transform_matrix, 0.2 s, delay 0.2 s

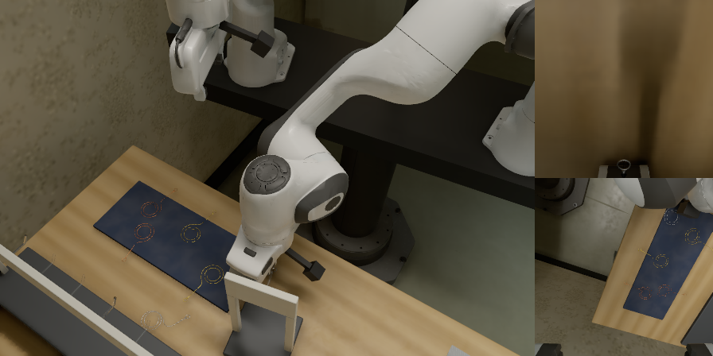R 494 -216 331, 3 5 -100, 97 23 4, 80. L 616 -52 14, 0 1 -100, 100 -9 0, 0. Camera 1012 137 851, -55 -27 -79, -43 90 -1
right matrix: -0.230 0.973 0.031 0.494 0.972 0.228 0.048 -0.216 0.040 0.041 -0.998 0.331; gripper: 0.080
left matrix: 0.090 0.996 -0.002 0.616 0.996 -0.090 0.005 -0.052 0.005 -0.002 -1.000 0.014; gripper: 0.000

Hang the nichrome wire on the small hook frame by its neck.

right matrix: -0.229 0.973 0.031 0.494 0.973 0.228 0.048 -0.216 0.040 0.041 -0.998 0.331
left matrix: 0.095 0.996 0.000 0.616 0.996 -0.095 0.001 -0.052 0.001 0.000 -1.000 0.024; gripper: 0.005
